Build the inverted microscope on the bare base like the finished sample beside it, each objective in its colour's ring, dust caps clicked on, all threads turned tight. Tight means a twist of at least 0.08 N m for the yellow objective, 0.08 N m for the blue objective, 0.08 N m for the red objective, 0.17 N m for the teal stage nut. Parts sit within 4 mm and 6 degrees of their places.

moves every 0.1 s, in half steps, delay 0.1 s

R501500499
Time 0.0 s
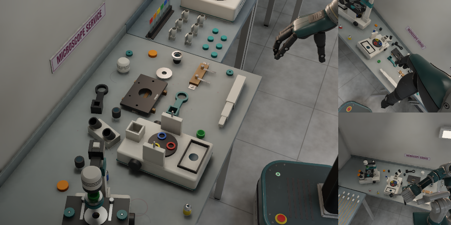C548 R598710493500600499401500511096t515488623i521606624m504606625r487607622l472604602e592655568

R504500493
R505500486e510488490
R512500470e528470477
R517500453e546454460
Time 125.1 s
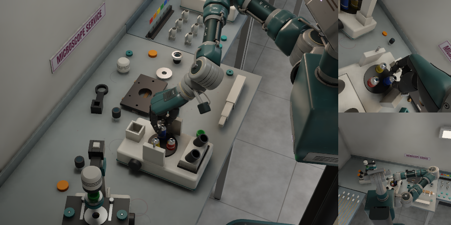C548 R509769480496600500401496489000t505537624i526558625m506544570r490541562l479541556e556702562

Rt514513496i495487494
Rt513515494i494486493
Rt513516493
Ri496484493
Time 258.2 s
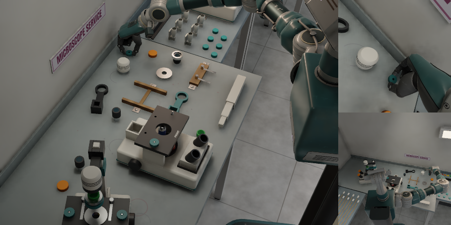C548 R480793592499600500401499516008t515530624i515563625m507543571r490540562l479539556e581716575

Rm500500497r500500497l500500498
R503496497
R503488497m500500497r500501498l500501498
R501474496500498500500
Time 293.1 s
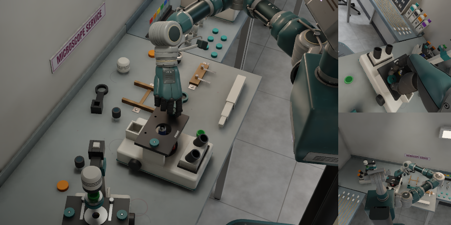C548 R515760488500600499510499400004t507533625i526559625m507545569r490542562l479540556e567711569

Ri494484493
Rt512518493
Rt510519493i497482493
Rt509520493
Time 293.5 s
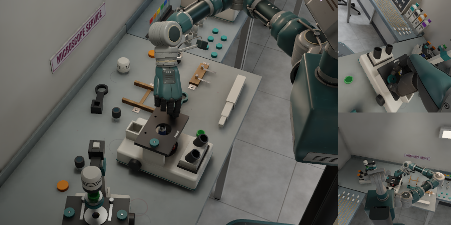C548 R515760488500600499510499400009t514530625i519562625m507545569r490542562l479540556e567711569

Rt503499500i498501500
Rt502496500i499504500
Rt500496500
Rt495498500i504502500
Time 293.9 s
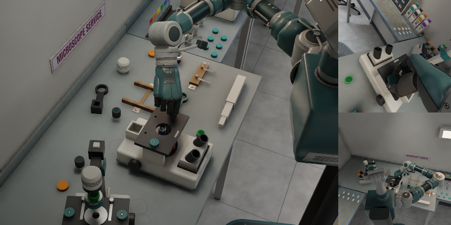C548 R515760488500600499510499400012t518528625i515565625m507545569r490542562l479540556e567711569

Rt488501500i510499500
Rt485505500i514495500
Rt488506499i512494499
Rt497509499i504492499
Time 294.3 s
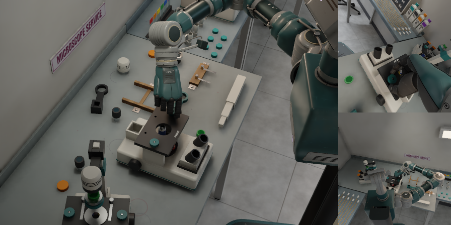C548 R515760488500600499510499400012t507527625i525565625m507545569r490542562l479540556e567711569

Rt506513499i495487497
Rt512517497i491483494
Rt515512498i493486495
hold
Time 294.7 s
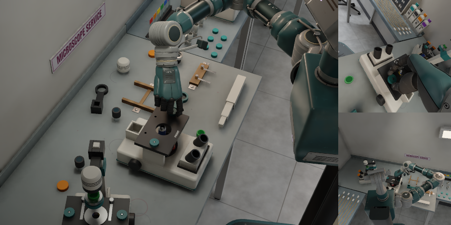C548 R515760488500600499510499400002t504534624i528558625m507545569r490542562l479540556e567711569

Rt514513496i493486494
Rt513514495
Rt513516494i493485493
Ri494484493
